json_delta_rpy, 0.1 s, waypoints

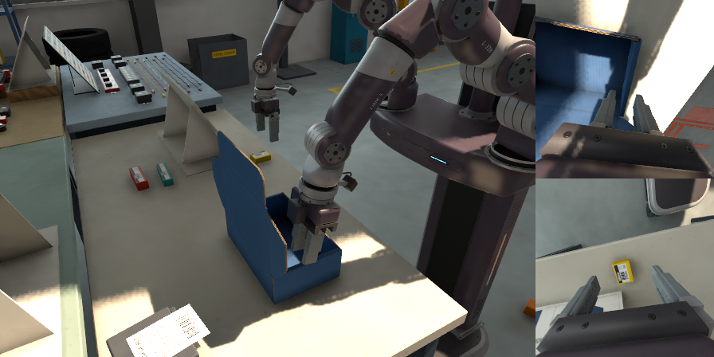R 333 -451 899, 0 1 -100, 3 100 1, 92. L 536 105 908, 18 -1 -98, 2 100 -1, 32. Base. Camera 834 568 1404, -37 -77 -52, -89 46 -3

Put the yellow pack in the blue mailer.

{"right": {"position": {"x": -0.2, "y": -0.5, "z": 0.1}, "rotation": {"roll": -0.5, "pitch": -0.3, "yaw": 0.3}}, "left": {"position": {"x": -0.1, "y": 0.7, "z": -0.1}, "rotation": {"roll": -0.1, "pitch": 0.0, "yaw": 0.0}}, "base": {"forward": 1.0, "left": -0.1, "turn_left": 0.0}}
